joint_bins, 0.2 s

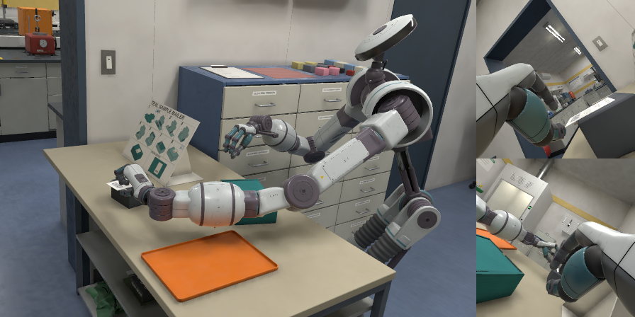R joints 49 32 -32 121 62 -37 -15, 655 46 153, 37 60 -71, 37 60 71, 20, tips 21 38 153, 30 78 154, 6 78 154. L joints 75 30 -17 40 126 -52 -93, 1013 390 107, 65 -52 -56, -43 35 -83, 17, tips 21 -32 153, 23 -84 155, 9 -55 93. Torso joints 460. Base. Camera 578 1827 759, 3 -94 -33, -99 -6 9

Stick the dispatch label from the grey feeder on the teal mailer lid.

128 128 128 129 127 128 129 44 128 128 128 128 128 128 128 128 128 125 126 131 126 128 127 123 36 128 128 128 128 128 128 128 128 128 128 128 128 128
